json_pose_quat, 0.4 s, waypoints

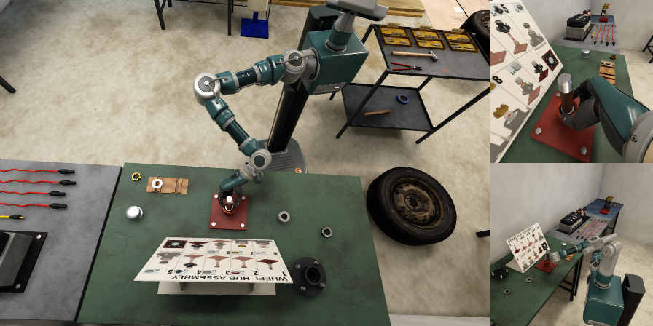R 476 -493 79, 57 -17 -81, -23 -97 4, 19, tips 17 23 124, 15 70 125, 6 44 64, -10 41 57, -21 40 52. Base. Camera 739 -552 964, -43 16 -89, 22 97 7
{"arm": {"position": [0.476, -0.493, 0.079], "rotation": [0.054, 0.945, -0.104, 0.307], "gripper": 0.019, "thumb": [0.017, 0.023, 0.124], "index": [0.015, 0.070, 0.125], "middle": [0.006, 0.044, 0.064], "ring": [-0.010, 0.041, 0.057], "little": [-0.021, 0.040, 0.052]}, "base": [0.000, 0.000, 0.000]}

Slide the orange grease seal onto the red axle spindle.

{"arm": {"position": [0.476, -0.494, 0.068], "rotation": [0.055, 0.947, -0.103, 0.300], "gripper": 0.004, "thumb": [0.016, 0.036, 0.121], "index": [0.016, 0.056, 0.121], "middle": [0.006, 0.045, 0.062], "little": [-0.021, 0.041, 0.051]}, "base": [0.001, 0.000, 0.000]}
